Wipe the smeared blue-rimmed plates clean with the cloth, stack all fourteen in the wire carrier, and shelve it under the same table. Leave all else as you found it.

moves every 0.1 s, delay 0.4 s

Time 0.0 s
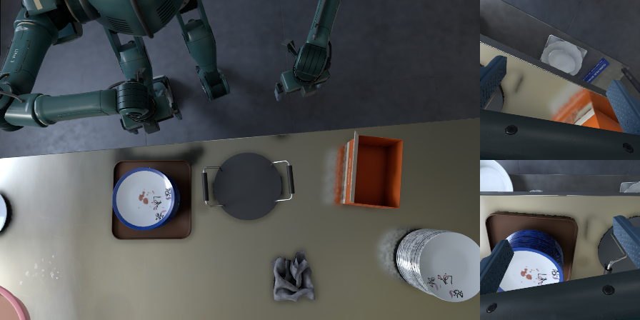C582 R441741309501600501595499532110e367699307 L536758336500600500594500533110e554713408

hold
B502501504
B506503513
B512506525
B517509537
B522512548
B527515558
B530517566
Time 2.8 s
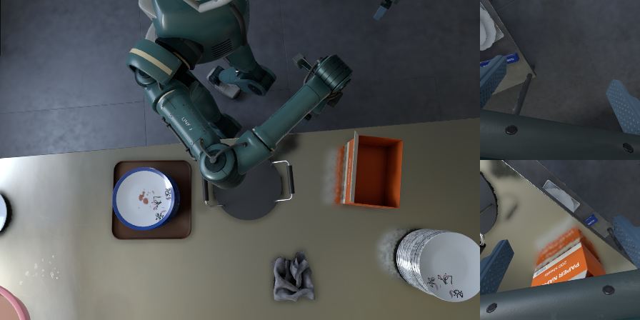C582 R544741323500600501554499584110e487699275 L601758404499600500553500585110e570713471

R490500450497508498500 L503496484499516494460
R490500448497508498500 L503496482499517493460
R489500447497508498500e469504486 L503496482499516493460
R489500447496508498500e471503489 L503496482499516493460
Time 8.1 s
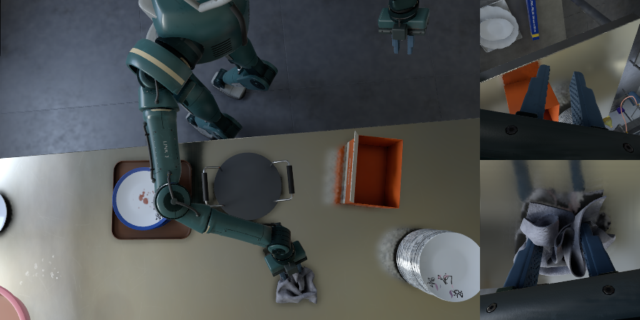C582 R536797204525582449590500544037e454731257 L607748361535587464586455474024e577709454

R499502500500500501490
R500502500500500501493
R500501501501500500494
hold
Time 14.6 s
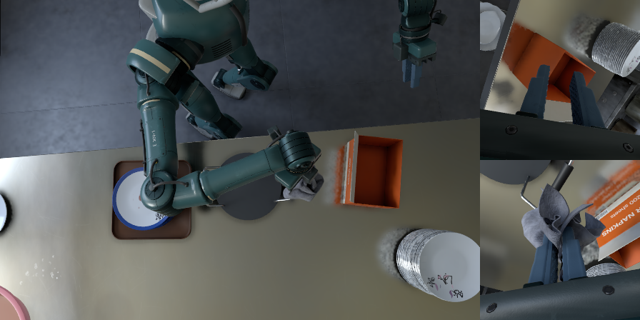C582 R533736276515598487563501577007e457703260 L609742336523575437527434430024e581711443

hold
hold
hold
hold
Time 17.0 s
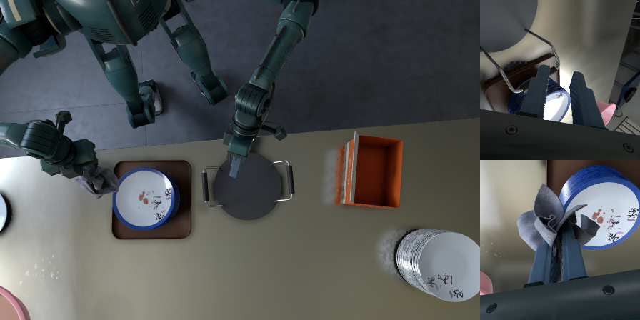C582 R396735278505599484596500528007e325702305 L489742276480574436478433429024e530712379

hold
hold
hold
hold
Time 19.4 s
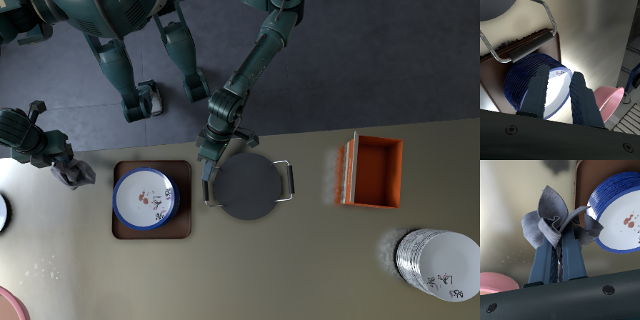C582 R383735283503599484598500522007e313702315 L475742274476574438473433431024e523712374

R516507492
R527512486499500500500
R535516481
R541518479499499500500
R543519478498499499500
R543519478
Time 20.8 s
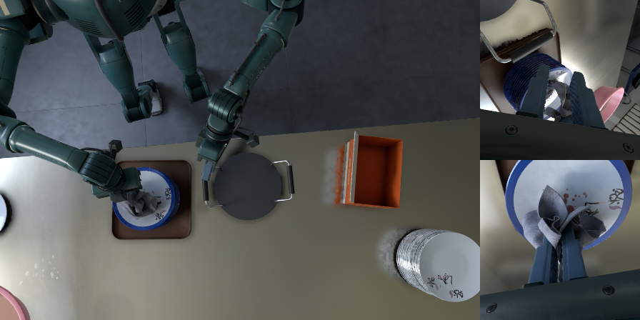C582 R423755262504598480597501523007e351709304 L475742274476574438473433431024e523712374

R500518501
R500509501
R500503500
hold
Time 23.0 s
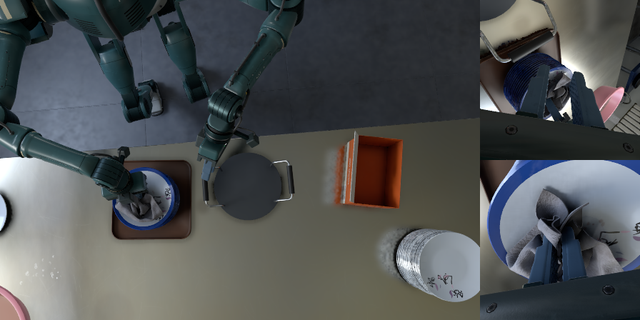C582 R421773262505598479597500523007e349717302 L475742274476574438473433431024e523712374

R508503481
R500502479
R490502482
R483503487
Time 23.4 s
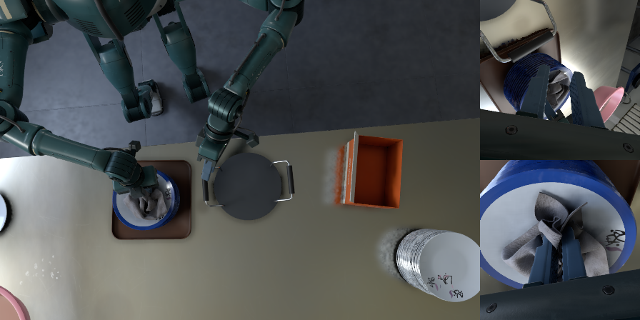C582 R428773265504598479597501523007e356717303 L475742274476574437473433431024e523712374

R478503495
R478502504
R483502513
R490503519
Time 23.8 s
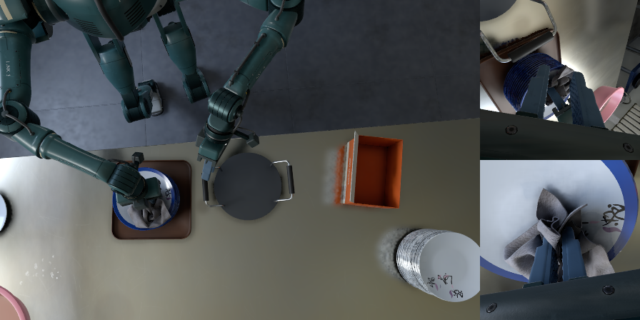C582 R429773257505598480597500523007e360718303 L475742274476574437473433431024e523712374

R500503521
R509502519
R516502513
R521502505
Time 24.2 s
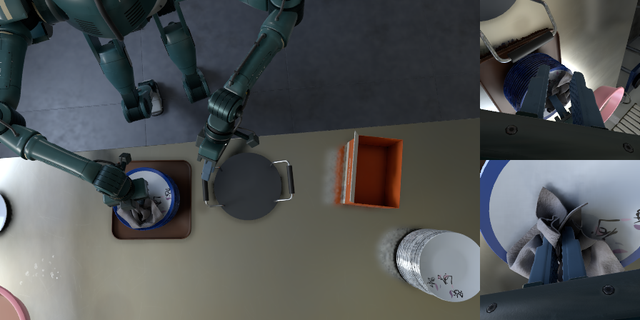C582 R421773258505598479597500523007e351718302 L475742274476574438473433431024e523712374

R520503496
R516503487
R508502481
R500502479 L499500499
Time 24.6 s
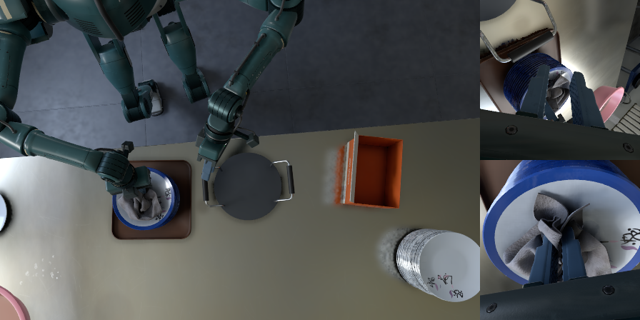C582 R424773265505598479597500523007e351717302 L475742274476574438473433431024e523712374

R490503482 L492501495500501500500
R484501487 L483502491500502500500
R485494494 L476504488500503500500
R490485501 L473504487500504500500
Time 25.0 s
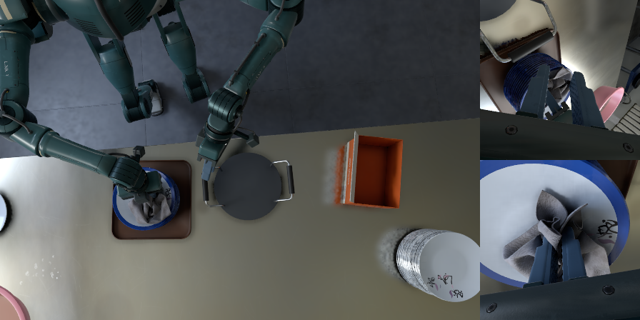C582 R431773261504598480597500523007e360718303 L475742275476574437473433431024e523712374

R490471507 L472503487500504500500
R486462512 L471503487500504500500e483496481
R478462516 L471503486500503500500
R470468521501500500500 L472503486500503500500
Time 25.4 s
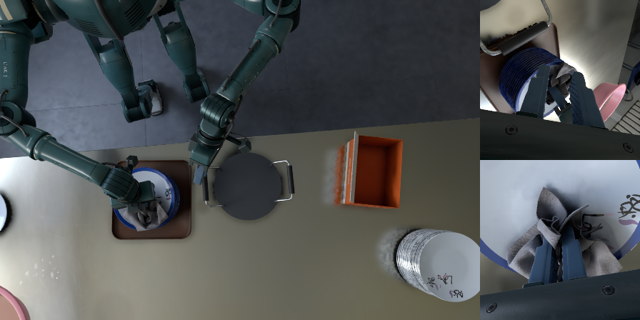C582 R426772256505598480597500523007e357718303 L468743271474574438471433432024e520712369

R463476523501501500500 L472504487500504500500
R458483525502501500500 L472503487500504500500
R457487525 L471503486500503500500
R457488525502501500500 L472503487499503500500
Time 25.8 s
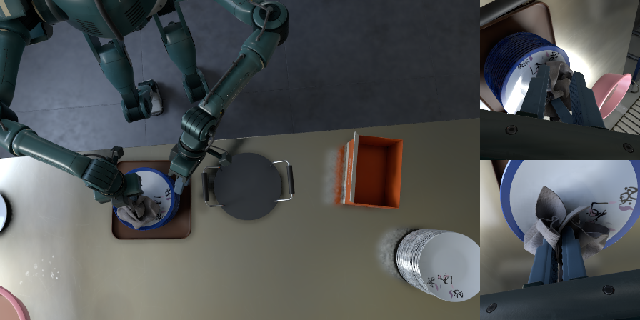C582 R419758260505598479597500523007e349710303 L456745265471574440467433433024e512711361

R459489524502501501500 L476503489499503500500
R462489522e464496516 L482502491500503500500
R472492517 L490501495
R481495511
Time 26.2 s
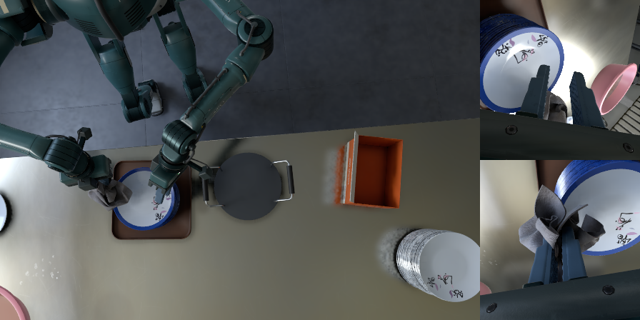C582 R404750270505598481597500523007e329707307 L445746260468575442464434435024e503712352

R491498506
R497499502501500500500
R500500500
hold
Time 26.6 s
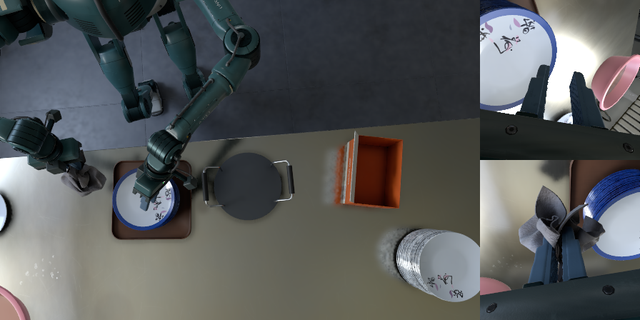C582 R386745280504598482598500522007e314706313 L435747255465575443461433436024e497713348

hold
hold
hold
R501500499
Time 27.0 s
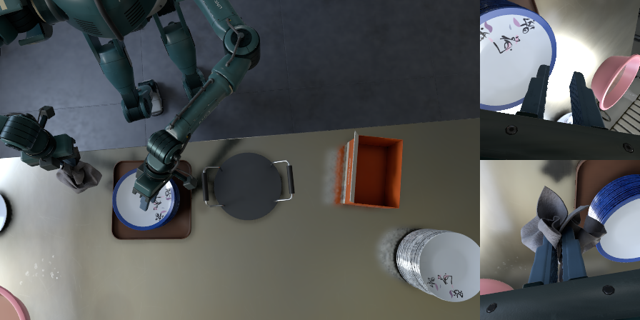C582 R383744282504598483598500522007e311706314 L435747255465575443461433437024e497713348

hold
hold
hold
hold
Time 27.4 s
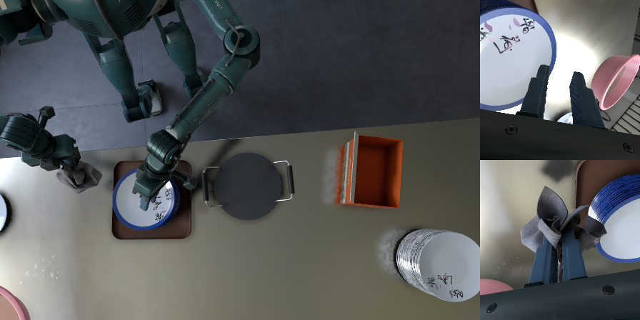C582 R383744282504598483598500522007e311706314 L435747255465575443461433437024e497713348

hold
hold
hold
L495506498
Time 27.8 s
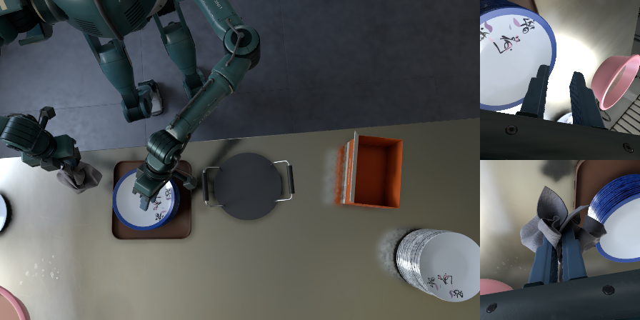C582 R384744281504598483598500522007e312706314 L435747255465575443461433437024e497713348

L488514495499500500500
L480524493499500501500e487506492
L474531491499499501500e482509490
L471533490
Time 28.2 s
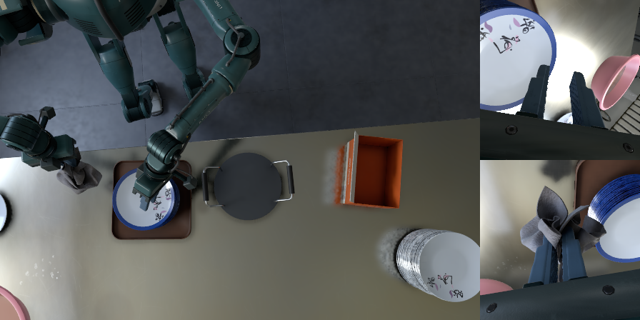C582 R384744281504598483598500522007e312706314 L435747255465574443461433437024e497713348

L473534491498500501500
L482532494
L492528497
L498521499
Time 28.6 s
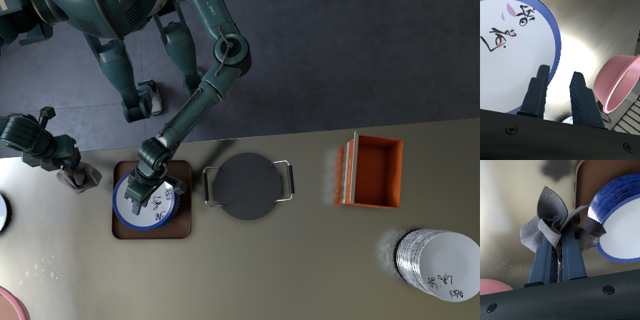C582 R384744281504598483598500522007e312706314 L426759251465573442462432437024e491716344

L500515500
L503508504
L507504510
R500501500 L509504514
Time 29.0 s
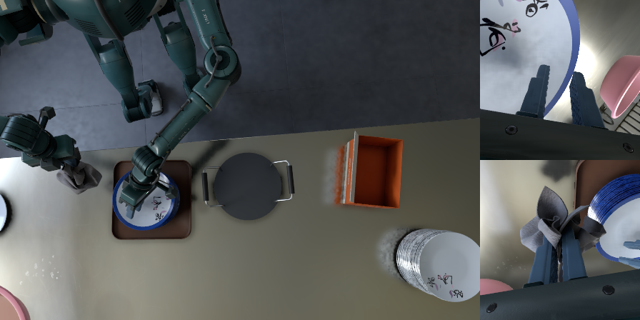C582 R384744281504598483598500522007e312706314 L419772249464572441462431438024e485724341

L510505514
L510505514e514496506
L509504513e513494507
L507498510501500499500
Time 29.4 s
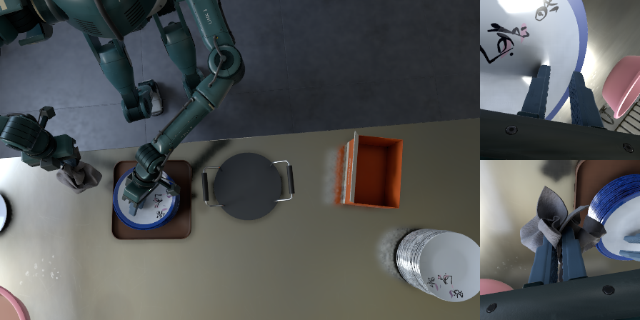C582 R383744282504598483598500522007e312706314 L420774252464571440463430439023e487726342

L505490507500500500500
L506479509498500501500
L509473514497500502500
L516480524494500504500
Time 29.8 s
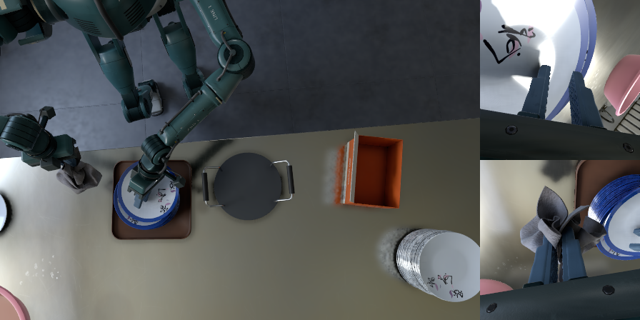C582 R383744282504598483598500522007e311706314 L423773256463571440463430439022e493723344

L521491532491500505500
L524498538490500506500
L524500539490500506500
L523501537490500506500
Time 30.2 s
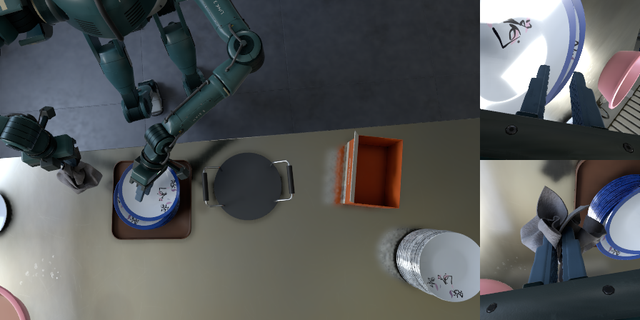C582 R383744281504598483598500522007e312706314 L427764262462568437465427442024e499720348

L520504533491501506500
L513514520491501506500
L504522505492500506500
L496522494495500504500
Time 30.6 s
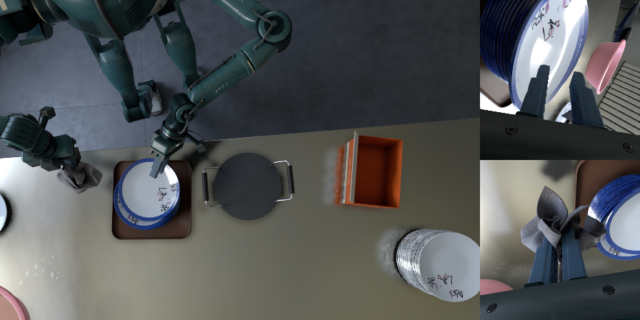C582 R384744281504598483598500522007e312706314 L437763279457554428472416454024e517724363

L493516488497500502500
L492510486
L493507488
L496503493
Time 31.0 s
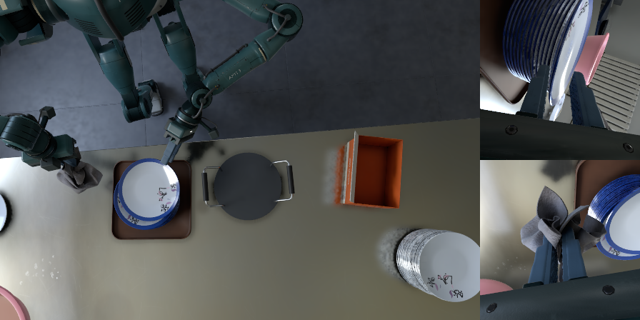C582 R384744281504598483598500522007e312706314 L441770286453541422479409465024e525737376

hold
L500500500
L500500500500500500476
hold
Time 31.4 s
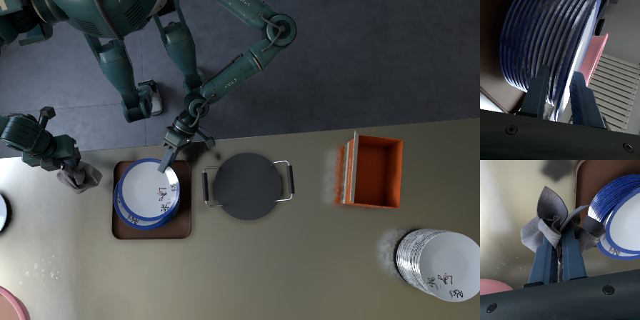C582 R383744281504598483598500522007e312706314 L438774281452539421480408467024e521743372

hold
hold
hold
hold
hold
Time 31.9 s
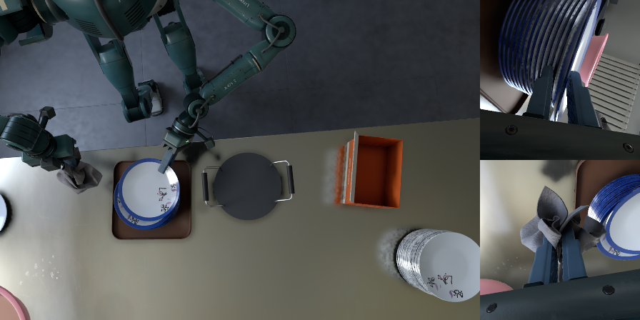C582 R383744281504598483598500522007e312706314 L438774280452539421480408467012e521743372

hold
L499491500498500501500
L499481499496500502500
L503472498495499502500
L510470500495498503500
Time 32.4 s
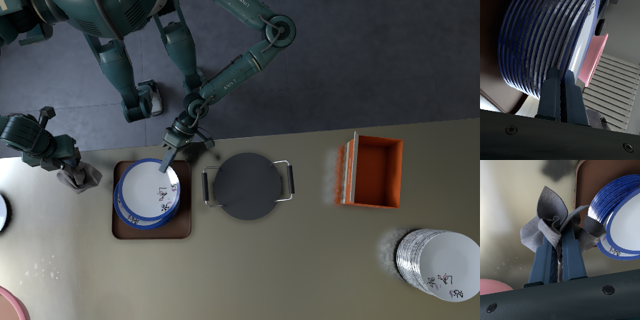C582 R383744282504598483598500522007e312706314 L438774280452539421480408467003e521743372

L527476503496494502500
L542484506497490501500
L551493507499489501500
L555498507499488501500
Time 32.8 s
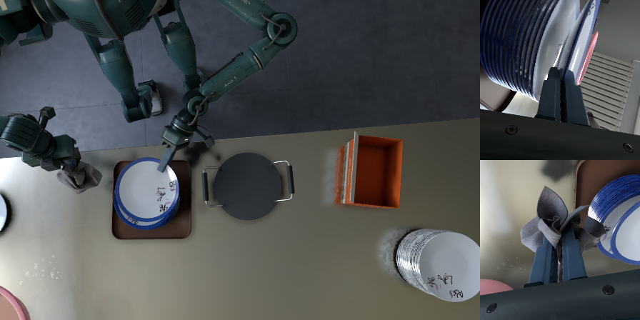C582 R383744281504598483598500522007e312706314 L439766280452534419482406471003e522742372

L555500507499487500500
L555502508500487500500
L555501508499488500500
L555501507499488501500
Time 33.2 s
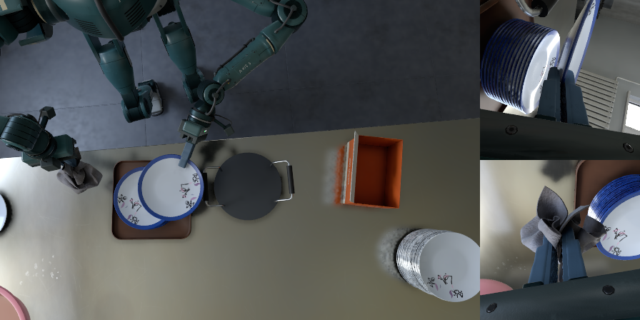C582 R384744281504598483598500522007e312706314 L458760283464532412488405471003e528739383

L553501507499488501500
L548500507499489500500
L537500505500492500500e503492517
L525500503500494500500
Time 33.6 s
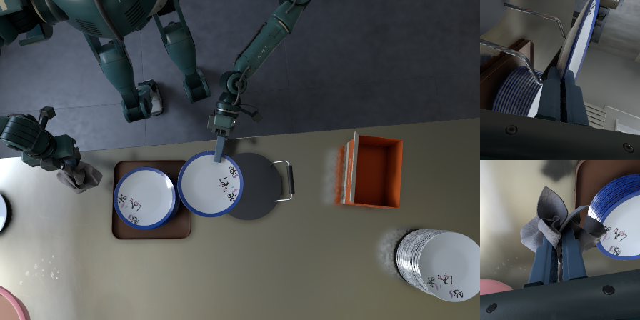C582 R383744281504598483598500522007e312706314 L482761286482531407493405469003e533739398

L512499502
L503500501
hold
hold
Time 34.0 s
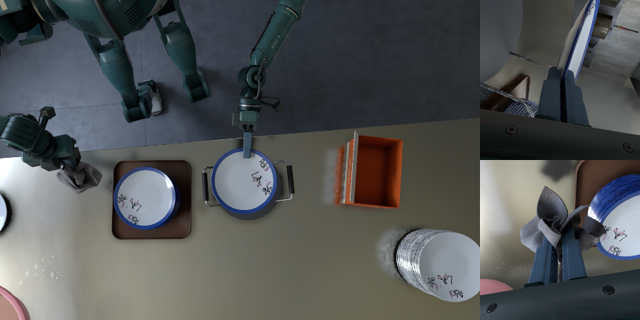C582 R384744281504598483598500522007e312706314 L501761289495532405498405468003e534736408

L499507499502500500500
L498516498505500500500
L498527497506500500500
L499534497505500499500
L500539498504500499500
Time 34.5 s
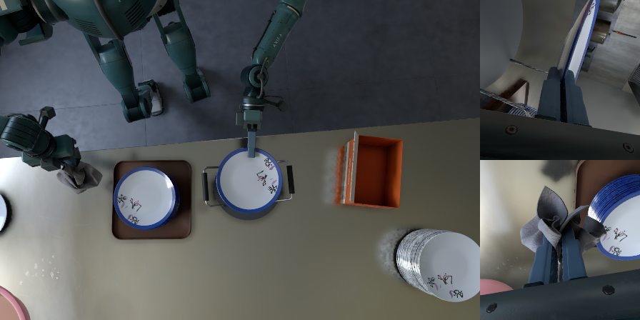C582 R384744281504598483598500522007e312706314 L503761289497532405499405468003e535735409

L500540500502500500500
L500535500501500500500
L500527500501500500500
L500518500
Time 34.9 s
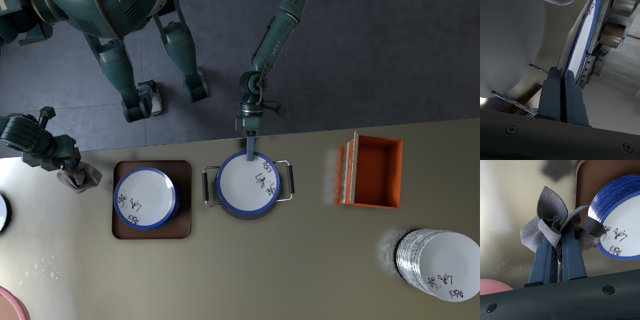C582 R383744281504598483598500522007e312706314 L502773288497540408498408460003e534738406

L500512500500500500513
L500505500
hold
hold
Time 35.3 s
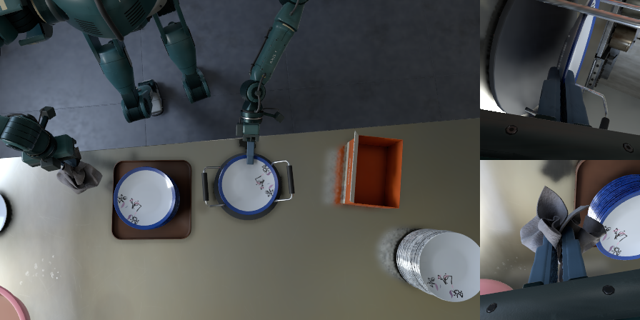C582 R384744281504598483598500522007e312706314 L502788288497543410498410457003e532744404

hold
hold
hold
L500501507507500500500
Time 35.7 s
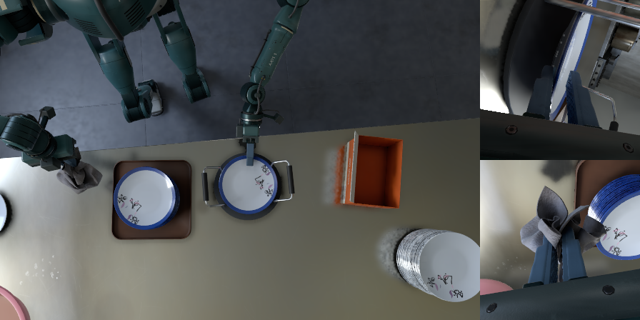C582 R383744281504598483598500522007e312706314 L502791288497543410498410457016e532746404

L501502513514500499500
L502501515517500499500
L501502515518500499508
L500496515517500499500
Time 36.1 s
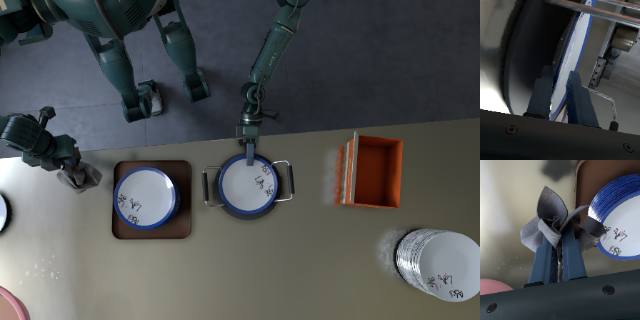C582 R383744281504598483598500522007e312706314 L502791288497543410498410457016e532746404

L497488516515501500500
L487479514511503500500e501482497
L475474510507505500500
L463473504503507500500
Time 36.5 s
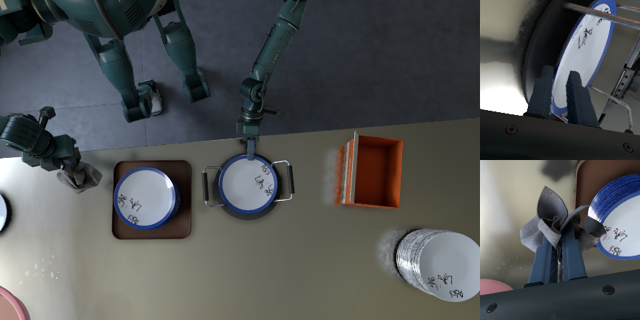C582 R383744281504598483598500522007e312706314 L503792294498563422497422437020e534737402

L454475500501510500500
L451475494500511500500
L452475489499510500500
L455476482499510500500
